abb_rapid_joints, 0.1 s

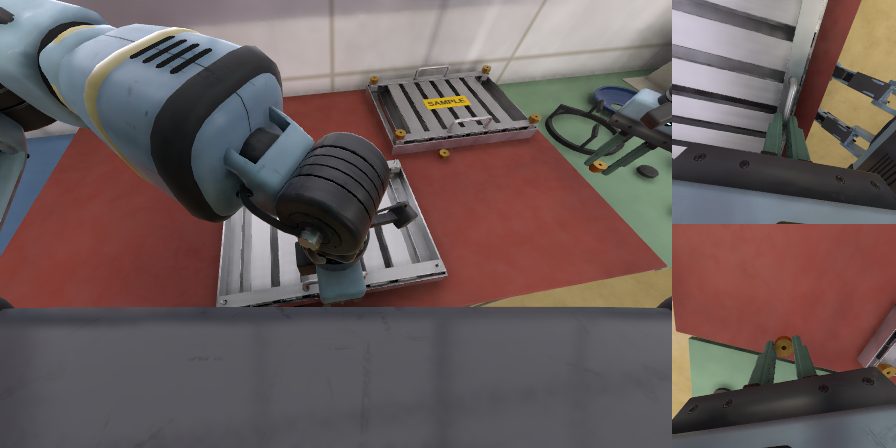R joints 112 69 -75 77 85 -97 -122, 523 -542 86, 1 0 -100, 77 64 0, 24. L joints 132 11 -98 127 -81 78 34, 292 2 73, -1 1 -100, -99 -17 1, 7. Torso joints 384. Base. Head 0 60. Camera 189 0 420, 50 0 -87, 0 -100 0
T_ROB_R: MoveAbsJ [111.7,68.8,-75.0,76.9,85.4,-97.3,-122.3], vmax, fine, tool0;
T_ROB_R: g_MoveTo 23.6;
T_ROB_L: MoveAbsJ [132.4,11.2,-97.6,127.3,-81.2,78.0,33.8], vmax, fine, tool0;
T_ROB_L: g_MoveTo 7.4;
Set_torso [384.4];
Set_base [0.0,0.0,0.0];
Set_head [0.0,60.0];

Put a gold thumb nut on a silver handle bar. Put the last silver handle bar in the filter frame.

T_ROB_R: MoveAbsJ [111.7,68.8,-75.0,76.8,85.5,-97.3,-122.4], vmax, fine, tool0;
T_ROB_R: g_MoveTo 15.7;
T_ROB_L: MoveAbsJ [132.4,10.8,-97.5,127.2,-81.2,77.9,34.1], vmax, fine, tool0;
T_ROB_L: g_MoveTo 0.0;
Set_head [-0.1,60.0];
